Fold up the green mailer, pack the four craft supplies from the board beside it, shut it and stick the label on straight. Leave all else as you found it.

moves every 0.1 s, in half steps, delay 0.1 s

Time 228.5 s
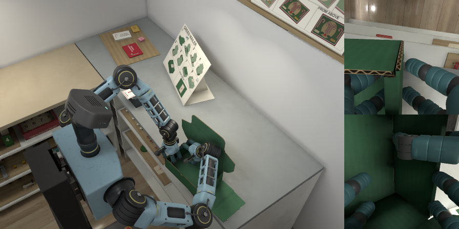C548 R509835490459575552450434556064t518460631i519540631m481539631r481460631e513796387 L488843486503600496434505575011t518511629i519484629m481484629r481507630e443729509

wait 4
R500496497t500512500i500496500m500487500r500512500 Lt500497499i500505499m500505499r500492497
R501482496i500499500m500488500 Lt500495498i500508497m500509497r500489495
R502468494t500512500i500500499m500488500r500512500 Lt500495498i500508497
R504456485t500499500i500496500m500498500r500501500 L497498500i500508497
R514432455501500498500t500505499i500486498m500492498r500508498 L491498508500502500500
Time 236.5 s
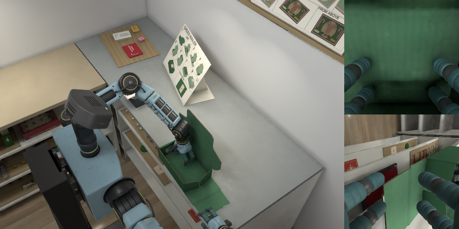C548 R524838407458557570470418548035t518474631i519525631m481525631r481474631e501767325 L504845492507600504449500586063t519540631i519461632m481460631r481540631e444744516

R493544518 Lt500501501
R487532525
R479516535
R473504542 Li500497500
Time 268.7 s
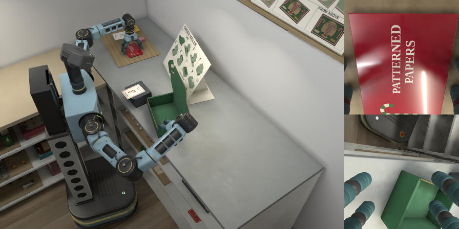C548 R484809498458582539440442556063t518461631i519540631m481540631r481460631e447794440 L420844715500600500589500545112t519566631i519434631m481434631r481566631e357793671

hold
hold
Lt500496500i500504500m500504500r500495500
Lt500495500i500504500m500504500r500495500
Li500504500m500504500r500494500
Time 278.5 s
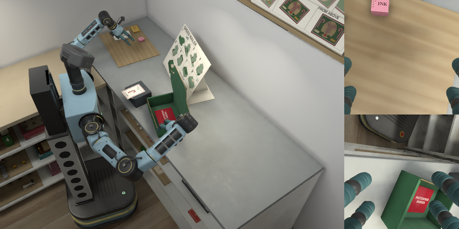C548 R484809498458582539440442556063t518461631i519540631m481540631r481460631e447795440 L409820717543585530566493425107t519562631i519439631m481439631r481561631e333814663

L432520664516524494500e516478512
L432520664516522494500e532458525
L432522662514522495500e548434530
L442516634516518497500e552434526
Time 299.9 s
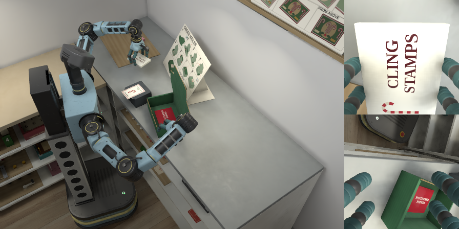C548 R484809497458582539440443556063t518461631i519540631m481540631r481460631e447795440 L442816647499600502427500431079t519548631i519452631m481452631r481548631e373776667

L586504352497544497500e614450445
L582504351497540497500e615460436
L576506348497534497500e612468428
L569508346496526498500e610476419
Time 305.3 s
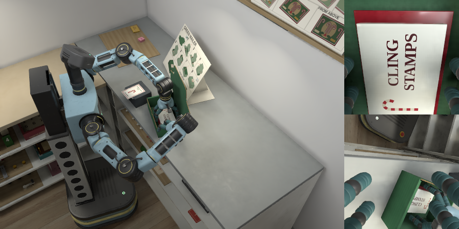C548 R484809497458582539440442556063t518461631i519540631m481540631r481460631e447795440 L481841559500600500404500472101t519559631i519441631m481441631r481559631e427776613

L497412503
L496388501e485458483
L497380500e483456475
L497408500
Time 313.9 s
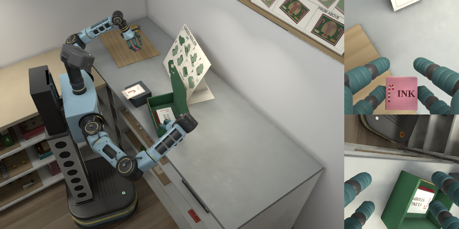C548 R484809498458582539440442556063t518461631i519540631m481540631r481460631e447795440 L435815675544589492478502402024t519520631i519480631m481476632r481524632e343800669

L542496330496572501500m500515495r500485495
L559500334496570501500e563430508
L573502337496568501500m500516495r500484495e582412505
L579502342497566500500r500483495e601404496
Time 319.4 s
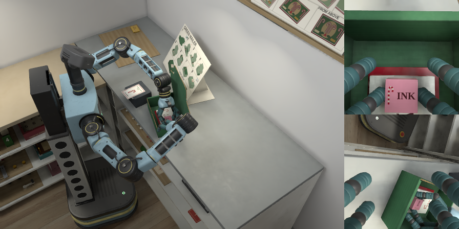C548 R484809497458582539440442556063t518461631i519540631m481540631r481460631e446794440 L485837546513589457404500471054t519535631i519465631m481476629r481524628e424774623

Lm500503500r500496500
Lm500502500r500498500
Lm500500501r500500501
Lm500498501r500502501
Lm500496501r500504502
Lm500495501r500505502
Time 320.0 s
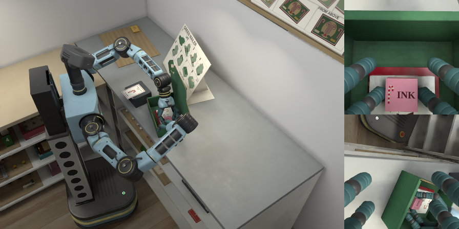C548 R484809497458582539440442556063t518461631i519540631m481540631r481460631e446794440 L485837546513589457404500471054t519535631i519465631m481474630r481526630e424774623

Lm500492501r500508501
Lm500493501
Lr500505500
Lm500497500r500503500
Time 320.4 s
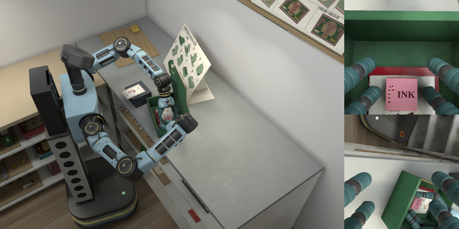C548 R484809497458582539440442556063t518461631i519540631m481540631r481460631e446794440 L485837546513589457404500471054t519535631i519465631m481466631r481534631e424774623

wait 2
L497496500
hold
L498490501
L497480503
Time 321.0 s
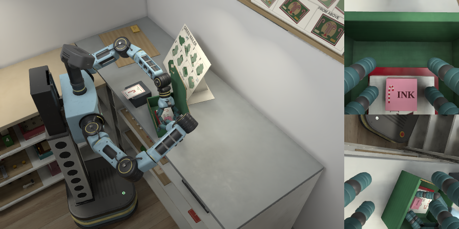C548 R484809497458582539440442556063t518461631i519540631m481540631r481460631e446794440 L485837546513589457404500471054t519535631i519465631m481465631r481535631e424774623

L497466503
L496450501
L497432500
L500410500
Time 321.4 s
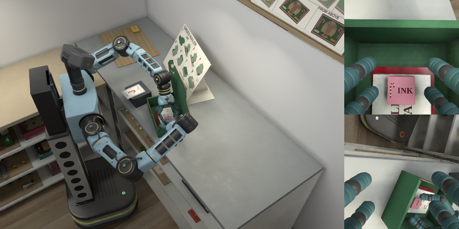C548 R484809497458582539440442556063t518461631i519540631m481540631r481460631e446794440 L485830546513589457404500471054t519535631i519465631m481465631r481535631e422771623

L498406501
L497430500
hold
hold
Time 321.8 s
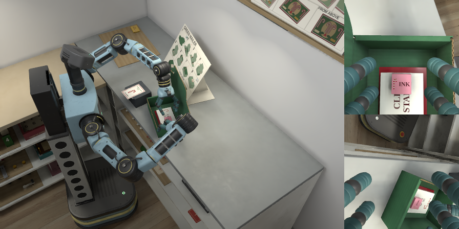C548 R484809497458582539440442556063t518461631i519540631m481540631r481460631e446794440 L485817546513589457404500471054t519535631i519465631m481465631r481535631e421768622

L498498501
hold
L497498503t500502500i500498500m500498500r500503500
L483498539501490502500t500511500i500489500m500489500r500511500e481484530
L464496593501476502500r500511500e453470574
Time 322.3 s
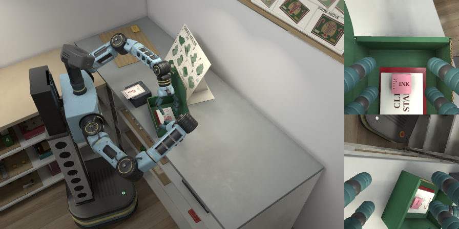C548 R484809497458582540440442556063t518461631i519540631m481540631r481460631e446794440 L485817547513589457405500470058t519537631i519463631m481463631r481537631e420767623

L449494641503464503500e424464607
L440490662503460503500e406470615
L439492666504458505500e398480606
L440492665507458505500e395488595
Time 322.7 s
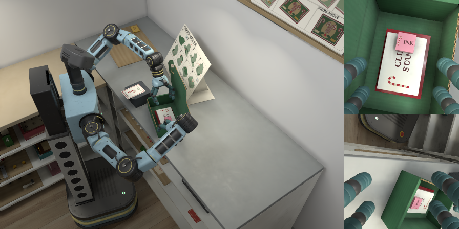C548 R484809498458582540440442556063t518461631i519540631m481540631r481460631e446794440 L476816572522590462413500450075t519546631i519455631m481455631r481545631e405761641

L440492665507458505500e391498588
L440492665507458505500e390508578
L437494665505456506500e386518571
L434494665505452506500
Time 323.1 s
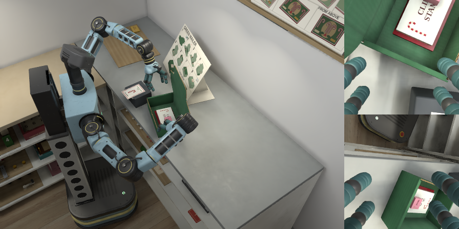C548 R484809497458582540440442556063t518461631i519540631m481540631r481460631e446794440 L467815599528591471428500431075t519546631i519454631m481455631r481546631e386762656

L429496661505444503500e384556565
L422496657504434499500e383584563
L415498652502424496500e383606555
L410498649502414493500e386616540
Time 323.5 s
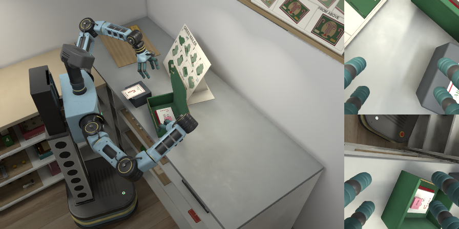C548 R484809497458582540440442556063t518461631i519540631m481540631r481460631e446794440 L455814626537591483457501410075t519546631i519454631m481454631r481546631e365775667

L406500647502408493500
L404500646502406490500
L407500646504406489500
L413502649505408488500
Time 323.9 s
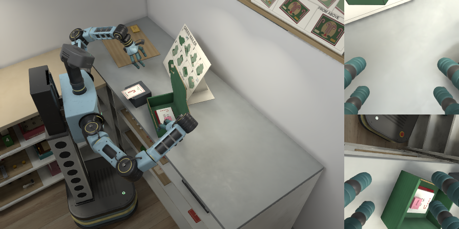C548 R484809497458582540440442556063t518461631i519540631m481540631r481460631e446794440 L440814651547588505508501400075t519546631i519454631m481454631r481546631e347796670

L424504653508410488500
L435506659511412485500e459568480
L449508663515418484500e471554483
L460510666521424481500e480540486
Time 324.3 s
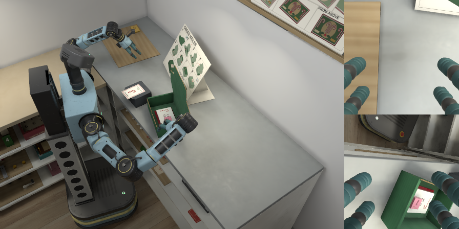C548 R484809497458582539440442556063t518461631i519540631m481540631r481460631e447794440 L428815678545583531555501416075t519546631i519454631m481454631r481546631e338809666

L470512668525428483500e488518492
L474514670527430482500e497506497
L478514671529430482500e501496502
L481514672531432481500
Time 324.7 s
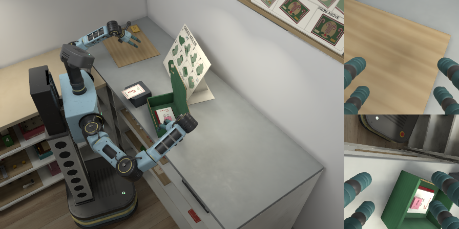C548 R484809498458582539440442556063t518461631i519540631m481540631r481460631e447794440 L424817706535574558584503445075t519546631i519454631m481454631r481546631e337811665

L484516672532434482500
L485520671535438485500
L491524671538444488500
L495526670540448491500
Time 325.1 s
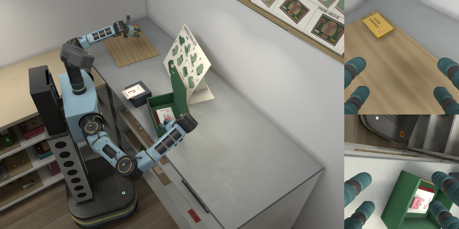C548 R484809498458582539440442556063t518461631i519540631m481540631r481460631e446794440 L422821736516559579598502479075t519546631i519454631m481454631r481546631e342804668

L499530669541450496500e608432525
L501532667540452497500e645444519
L505524626533464498500
L504512571521480497500
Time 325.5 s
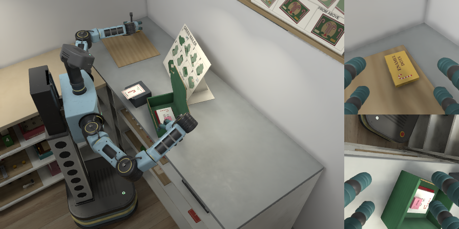C548 R484809498458582539440443556063t518461631i519540631m481540631r481460631e446794440 L421826764493542591600501508075t519546631i519454631m481454631r481546631e362793671

L501500523
hold
hold
hold
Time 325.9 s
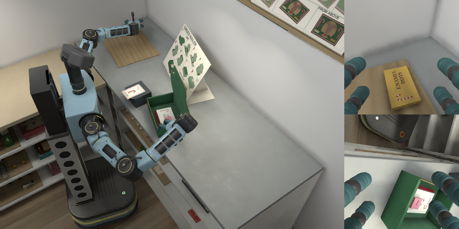C548 R484809497458582539440443556063t518461631i519540631m481540631r481460631e446794440 L421826767490537592599500511075t519546631i519454631m481454631r481546631e366793671

hold
hold
L497498497
L499498496
hold
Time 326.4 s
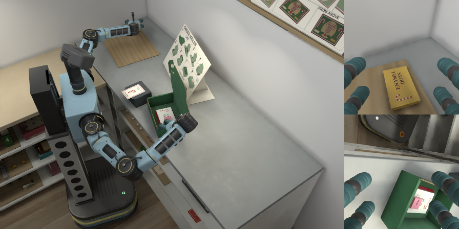C548 R484809498458582539440442556063t518461631i519540631m481540631r481460631e446794440 L422826767490537592599500510075t519546631i519454631m481454631r481546631e366793671

hold
hold
L494520521
L490542543
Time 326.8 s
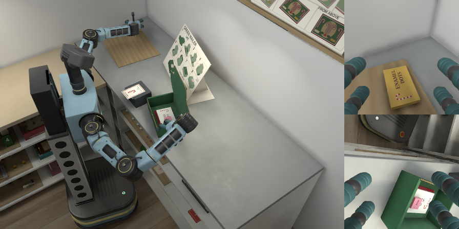C548 R484809498458582539440442556063t518461631i519540631m481540631r481460631e446794440 L422827767490537592599500510075t519546631i519454631m481454631r481546631e366793671

L488560556
L490560552500500500500
L493554538
L494544524
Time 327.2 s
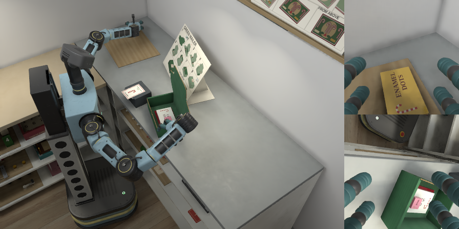C548 R484809498458582539440443556063t518461631i519540631m481540631r481460631e446794440 L420837777490537592599500511075t519546631i519454631m481454631r481546631e376797670

L496528511
hold
hold
hold
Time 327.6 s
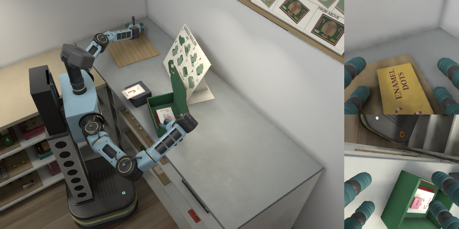C548 R484809498458582539440442556063t518461631i519540631m481540631r481460631e446794440 L420841778490537592599500511075t519546631i519454631m481454631r481546631e379800670

hold
Lt500488500i500512500m500512500r500488500
hold
Lt500488500i500512500m500512500r500488500
Lt500493500i500507500m500507500r500493500
Lt500496499i500506499m500506499r500493499
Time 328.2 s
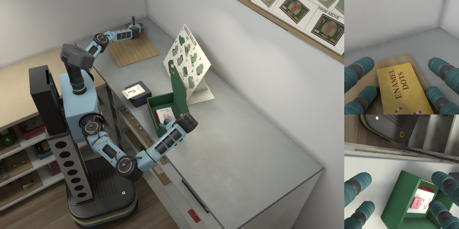C548 R484809498458582539440442556063t518461631i519540631m481540631r481460631e446794440 L420841778490537592599500511052t519534631i519465631m481465631r481535631e379800670

Lt500496500i500504500m500504500r500496500
Lt500498500
Lt500494499i500509498m500511498r500490498
Lt500490497i500516496m500519496r500482496
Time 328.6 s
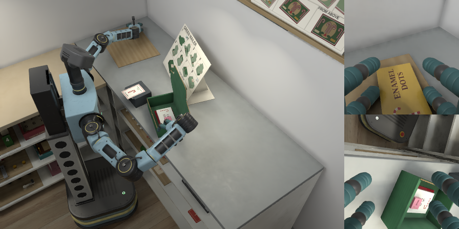C548 R484809498458582539440442556063t518461631i519540631m481540631r481460631e446794440 L420841778490537592599500511042t519529631i519471631m481467631r481533631e379800670

Lt500488497i500518495m500521495r500479495
Lt500493498i500511497m500519495r500481496
Lt500507502i500491503m500504500r500496500
L495498491494500500500m500505500
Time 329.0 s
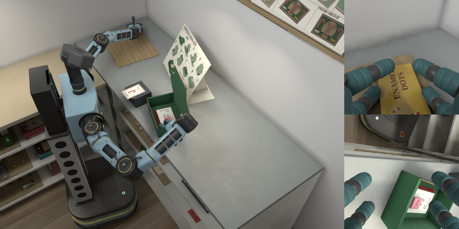C548 R484809498458582539440442556063t518461631i519540631m481540631r481460631e446794440 L420841778490537592599500511019t519520629i519485627m481468631r481531631e379800670

L490496477482498497500i500487504m500506500r500495501
L485494462470498497500t500503501r500493500
L483494456463500495500m500508500
L483494454461500495500i500499500m500508499r500492499
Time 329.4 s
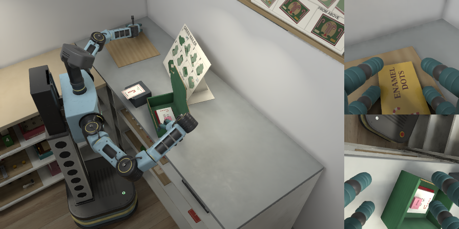C548 R484809498458582539440442556063t518461631i519540631m481540631r481460631e446794440 L418840774490549586599500511040t519528631i519472631m481468632r481532632e373797671

L482496455459500496500m500509499r500491499
L483498454459500496500m500509498
L483498454459500496500m500510498r500490499
L483498454461500495500m500511498r500490498
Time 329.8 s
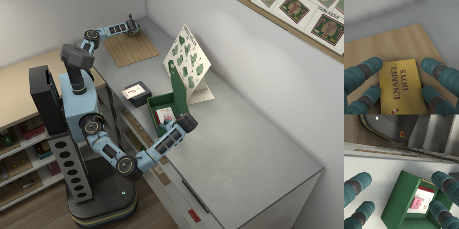C548 R484809498458582539440442556063t518461631i519540631m481540631r481460631e446794440 L416841766491568573599501511040t519528631i519472631m481469632r481531632e366795671

L483498454461500495500m500511498r500489498
L486490459466500495500
L490472474476500497500m500512497r500488497
L497442476489502499500r500488497
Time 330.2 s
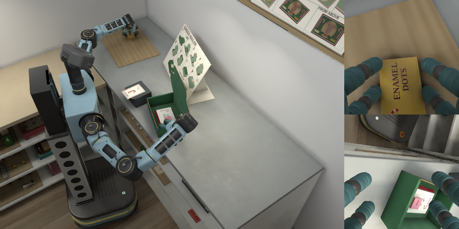C548 R484809498458582539440442556063t518461631i519540631m481540631r481460631e446794440 L413840759494581559599500511040t519528631i519472631m481469632r481531632e364794671

L505412463496508501500m500513497r500487497
L513394433500516500500
L516392400500524500500m500514497r500487497
L522412371500534500500r500486497
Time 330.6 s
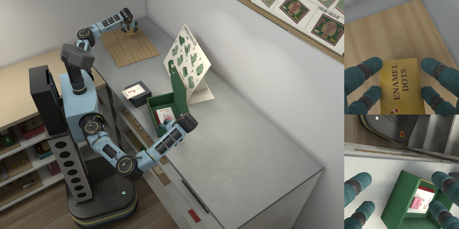C548 R484809498458582539440442556063t518461631i519540631m481540631r481460631e446794440 L415824750498582558600500503040t519528631i519472631m481469631r481530631e357792671

L526440351500542500500
L530468340498550501500m500515497r500486497
L530482335498554501500r500485497
L530490332497554503500m500516497
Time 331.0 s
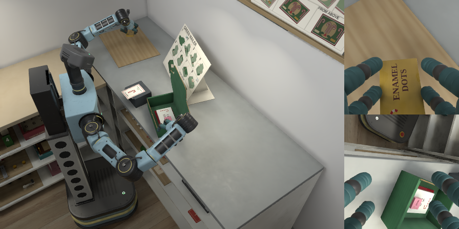C548 R484809498458582539440442556063t518461631i519540631m481540631r481460631e447794440 L421816724514581557597500476040t519528631i519472631m481470631r481530631e345798669

Re503500500 L532492331497554503500m500516496e471528491
L533492332496554501500r500484496
L533492332497556500500m500516496
L535494334496556501500m500496501r500503501
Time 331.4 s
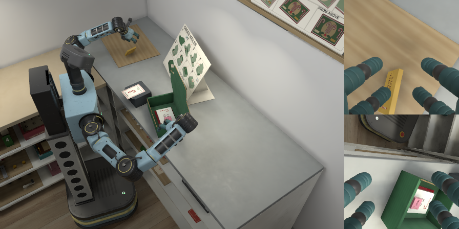C548 R484809498458582539440442556063t518461631i519540631m481540631r481460631e447794440 L427815696530581550585501448040t519528631i519472631m481484628r481517628e341802668

L537494334497556500500m500489503r500510503
L544496336496556501500r500512503
L551496337497556500500m500492502
L562498341497556500500
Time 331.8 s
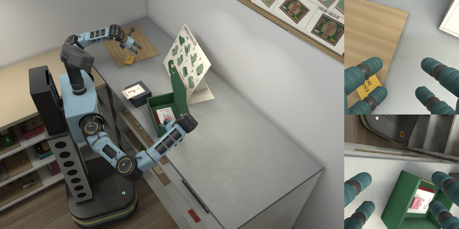C548 R484809497458582539440442556063t518461631i519540631m481540631r481460631e447794440 L434814669544581538565501424040t519528631i519472631m481474631r481526631e343799669

L571500344497556500500e566440511
L578500346496556501500e580430509
L582500351497556500500e588418500
L582502351497556500500e597422492
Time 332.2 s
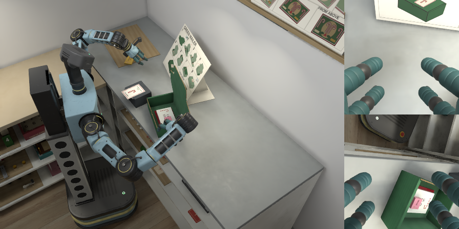C548 R484809497458582539440442556063t518461631i519540631m481540631r481460631e446794440 L447814643553582523538501407040t519528631i519472631m481472631r481528631e356788670

L582502351497552500500
L578504349497546500500
L574506345497536500500
L568510341496528498500e628436443
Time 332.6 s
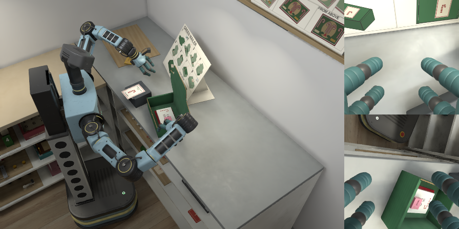C548 R484809497458582539440443556063t518461631i519540631m481540631r481460631e446794440 L461814618556582508512502401040t519528631i519472631m481472631r481528631e375775666

L563514338496518498500
L560516338497512497500
L558516336
L557516335497506497500e621470383
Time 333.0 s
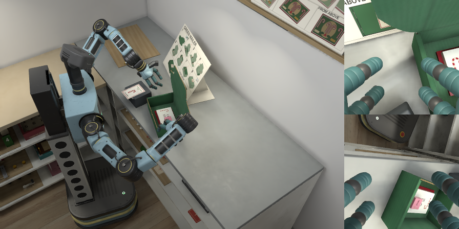C548 R484809497458582539440443556063t518461631i519540631m481540631r481460631e446794440 L472817591556583504504502400040t519528631i519472631m481472631r481528631e398766652

L556516336497506497500e609480372
L544514365
L527510415
hold
